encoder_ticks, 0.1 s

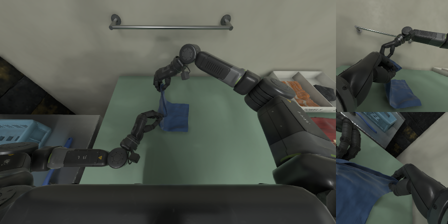R joints 77 21 -74 79 97 -63 -37, 506 33 143, 1 8 -100, 4 100 8, 0, tips 15 46 121, 20 58 125, 4 55 125, -13 51 122, -28 53 109. L joints 39 53 -97 134 -68 -58 149, 336 36 132, 48 -79 -38, -78 -18 -60, 0, tips 16 -47 122, 21 -59 126, 4 -53 124, -13 -51 121, -27 -53 110. Torso joints 295. Base. Head 0 54. Camera 83 1 572, 55 0 -84, 0 -100 0
2923,2286,1209,2945,3154,1335,1624,0,15,46,121,20,58,125,4,55,125,-13,51,122,-28,53,109,2497,2654,949,3572,1273,1389,3740,0,16,-47,122,21,-59,126,4,-53,124,-13,-51,121,-27,-53,110,295,0,0,2048,2048,2668

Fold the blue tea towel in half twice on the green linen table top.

2924,2283,1208,2944,3152,1335,1625,0,19,66,111,20,41,119,4,48,121,-13,52,122,-28,53,109,2497,2661,949,3573,1269,1391,3746,0,19,-67,111,20,-42,119,4,-47,121,-13,-52,121,-27,-54,110,295,0,0,2048,2047,2667
